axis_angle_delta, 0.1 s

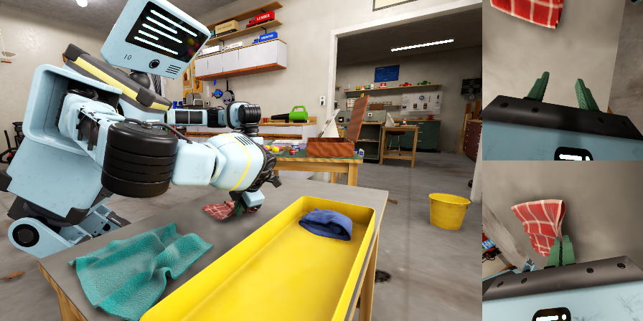R 458 -197 20, -23 49 -84, 35 -77 -54, 2. L 534 10 112, 1 0 -100, -42 91 -1, 51. Base. Camera 395 -864 302, 11 98 -18, 99 -12 -2

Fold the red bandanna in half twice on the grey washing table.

right position: 0.1 0.0 0.1; gripper: 1.7
left position: 0.0 0.0 0.0
base: 0.0 0.0 0.0
